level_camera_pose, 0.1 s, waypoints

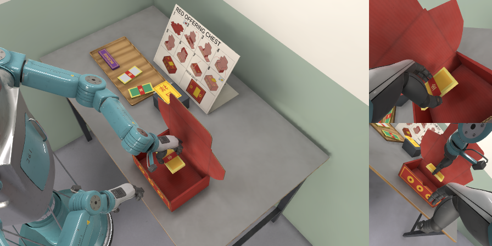R -198 1041 393, 0 100 0, 78 0 63, 60, tips 15 9 124, 21 84 126, 4 84 125. L -60 1042 566, 0 100 0, -80 0 -60, 51, tips 14 -15 124, 21 -80 125, 4 -81 125. Base. Camera 1173, -1 83 56, 100 1 0
R450760348500600500578500563060t500500500i500500500m500500500 L485760392500600500420500440051t500500500i500500500m500500500 B500500500

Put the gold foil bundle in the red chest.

R450760348501600500577499564059 L485760391500600500420500440036t502482497i500513498m500507499
